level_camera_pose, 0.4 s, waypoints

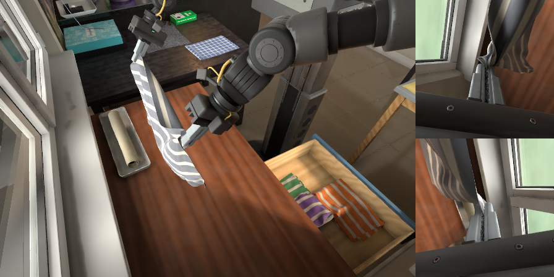R -247 418 721, -51 76 -40, -67 -64 -36, 2. L -51 421 357, -62 77 -14, 69 62 38, 3. Camera 1606, -1 76 65, 100 1 0
R438605430449576460433436464002 L487605339438577486569562538003

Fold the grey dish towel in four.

R435610430451577460432437463004 L485610337439578486569561538000
